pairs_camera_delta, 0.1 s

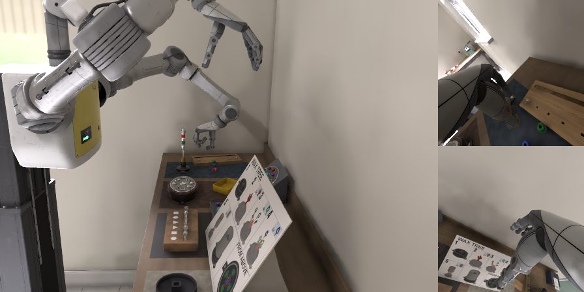R 28 -204 989, -2 95 31, 100 4 -5, 104, tips 9 -10 133, 25 112 135, 7 113 135, -11 113 131. L -72 8 1841, -14 93 34, 96 21 -21, 12, tips 16 -31 123, 18 -71 124, 7 -47 80, -11 -43 71. Base. Camera 1468, 2 -95 -31

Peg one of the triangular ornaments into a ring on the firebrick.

R: position x=+0 y=+0 z=+0 rotation rx=+0.1 ry=+0.0 rz=+0.0 thumb thumb_x=+0 thumb_y=+0 thumb_z=+0 | L: position x=-19 y=+22 z=+31 rotation rx=+0.1 ry=-4.9 rz=-1.6 grip=+1 thumb thumb_x=+0 thumb_y=+0 thumb_z=+0 index index_x=+0 index_y=+0 index_z=+0 middle middle_x=+0 middle_y=-1 middle_z=-1 ring ring_x=+0 ring_y=+0 ring_z=+0 | base forward=+0 left=+0 turn_left=+0.0
